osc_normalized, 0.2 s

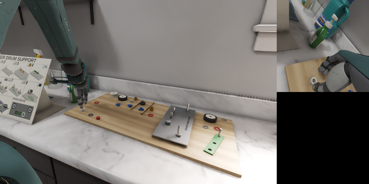R 482 384 53, 0 0 -100, 75 66 0, 30, tips 15 24 125, 24 69 125, 7 70 125. Base. Camera 103 -232 362, 76 55 -34, 60 -80 3

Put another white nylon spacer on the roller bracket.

[0.001, 0.000, -0.023, 0.000, 0.000, 0.000, 0.36, 0.000, 0.000, 0.000, 0.000, 0.000, 0.000, 0.000, 0.000, 0.000, 0.000, 0.000, 0.000]
